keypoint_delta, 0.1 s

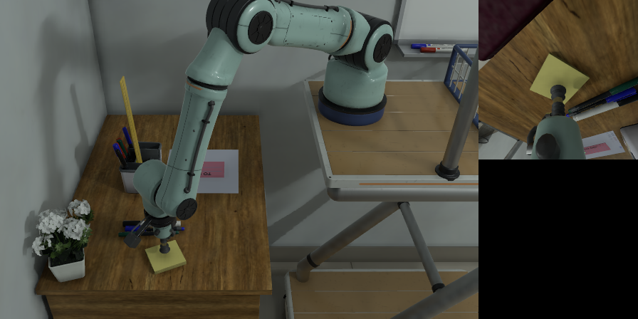R -166 840 805, 0 100 0, -94 0 34, 0. Camera 868, 0 59 81, 100 -1 0

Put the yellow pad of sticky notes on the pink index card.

R500514500500500499500500499
